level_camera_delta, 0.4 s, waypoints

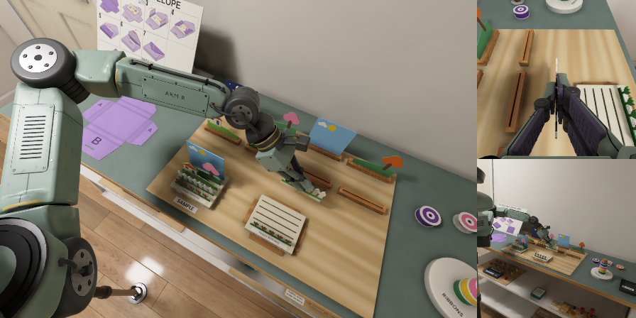R 191 486 242, 66 66 -35, -47 1 -88, 1. Base. Camera 583, 5 84 53, 100 -6 0

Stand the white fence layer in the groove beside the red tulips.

R444503430501501504499
